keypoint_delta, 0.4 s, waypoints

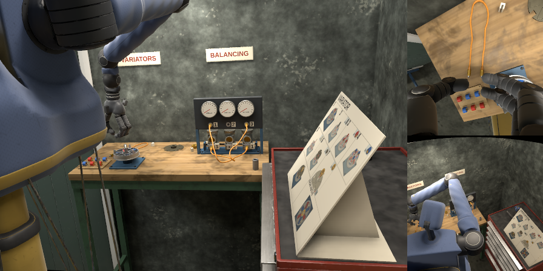R -440 474 1603, -8 99 6, 82 10 -57, 23, tips 0 -23 159, 15 22 160, -15 22 161. Base. Camera 579, -2 30 95, 100 7 0

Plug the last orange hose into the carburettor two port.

R474542542490502445501493446t500501500i500500500m500500500 B500500500
